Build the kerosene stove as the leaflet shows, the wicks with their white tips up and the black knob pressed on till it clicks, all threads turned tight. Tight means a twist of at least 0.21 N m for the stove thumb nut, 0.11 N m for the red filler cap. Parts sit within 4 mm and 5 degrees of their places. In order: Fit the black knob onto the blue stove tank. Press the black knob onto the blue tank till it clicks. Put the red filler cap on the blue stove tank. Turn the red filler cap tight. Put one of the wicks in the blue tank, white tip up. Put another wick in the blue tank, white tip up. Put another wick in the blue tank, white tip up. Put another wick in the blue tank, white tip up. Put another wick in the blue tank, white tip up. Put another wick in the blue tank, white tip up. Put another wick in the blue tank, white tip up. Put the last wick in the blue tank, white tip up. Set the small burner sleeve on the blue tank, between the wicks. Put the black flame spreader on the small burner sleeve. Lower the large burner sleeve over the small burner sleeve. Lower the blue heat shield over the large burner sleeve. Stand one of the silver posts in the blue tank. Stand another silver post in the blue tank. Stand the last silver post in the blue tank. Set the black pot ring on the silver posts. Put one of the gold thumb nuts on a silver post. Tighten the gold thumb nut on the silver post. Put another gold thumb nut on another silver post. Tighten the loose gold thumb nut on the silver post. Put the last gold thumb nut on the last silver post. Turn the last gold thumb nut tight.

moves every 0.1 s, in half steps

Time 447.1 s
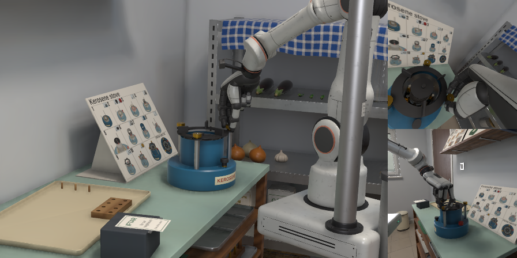C512 R533603756495600499469500595019t522546676i534586678m508587678r485561580l469559572e606502647

Rm500494498
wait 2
R500502500501500493500t499508498i500498499m500495498
R498504501502500490500t500503499i500499499m500498499
R500504500501500493500t500499500i500501500m500501500
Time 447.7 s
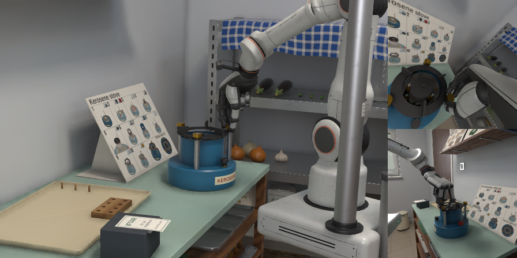C512 R533604756499600500469500595020t521545676i534586677m509586677r485561580l469559572e605502648

Rt500499500m500502500
Rt500498500i500502500m500502500
Rt500498500i500503500m500503500
Rt500497500i500504500m500503500
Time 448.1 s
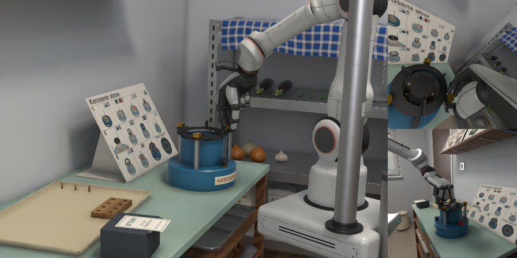C512 R533604756500600499469501595025t522543676i534589678m509590678r485561580l469559572e605502648

R500498500t500499500i500504500r500499502l500499502
Rt500499500m500502500r500498506
Rr501498505l500497507
R498498505r501498509l500499504
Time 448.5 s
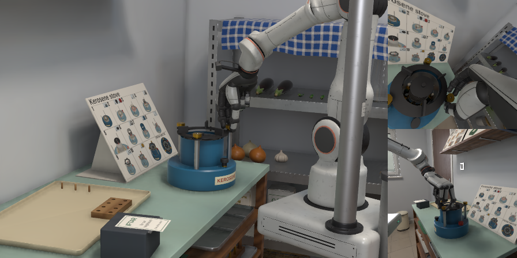C512 R533604756500600499469501595029t521542676i534592678m509592678r486559585l468557577e605502648

R491498513r500499507l501498507
R485500514502500499500r500499506l502499506
R482500509l502498504
R482498504r500500502l501500502
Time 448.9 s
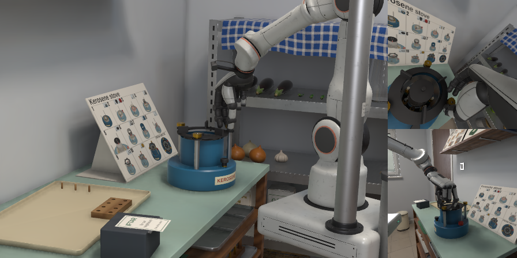C512 R530604758501600500469500595035t520536677i534592678m509592678r486557592l470555583e603502651

R483498506t501507499
R485498510t501508499
R488498512t501509499
R492498515t500509499
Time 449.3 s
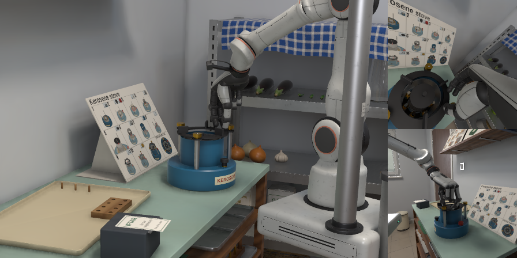C512 R527604760501600500470500595032t523539677i534592678m509592678r486558593l470555584e601501654

R495498518
R501498520t498506498
R504498522t497504499
R508500521
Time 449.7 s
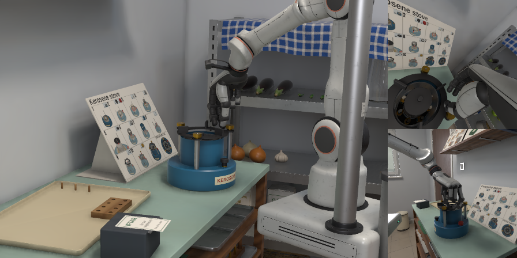C512 R526604764501600500470500595025t524546676i534592678m509592678r486558593l470555584e599501657

R513500518t496500500
R518500513t496497500
R519498511t497496500
R521500505t498495500
